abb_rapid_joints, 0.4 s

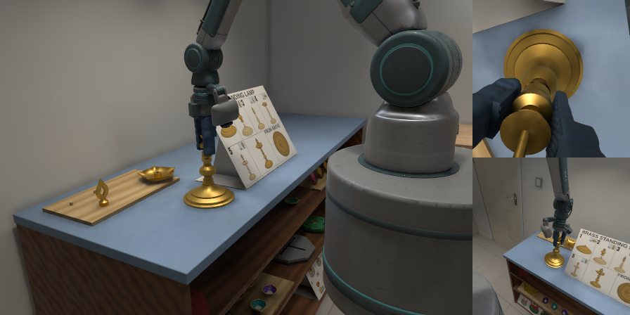R joints -2 36 110 -1 33 -66, 549 15 151, 1 -1 -100, -93 37 -1, 31. Torso joints 259. Base. Camera -177 711 439, 64 -71 -30, -75 -66 -3
MoveAbsJ [-1.8,36.1,109.9,-0.6,33.4,-65.9], vmax, fine, tool0;
g_MoveTo 30.9;
Set_torso [258.6];
Set_base [0.0,0.0,0.0];

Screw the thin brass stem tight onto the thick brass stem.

MoveAbsJ [-2.7,37.1,107.9,0.3,34.5,-13.1], vmax, fine, tool0;
g_MoveTo 27.1;
Set_base [0.0,0.1,0.0];
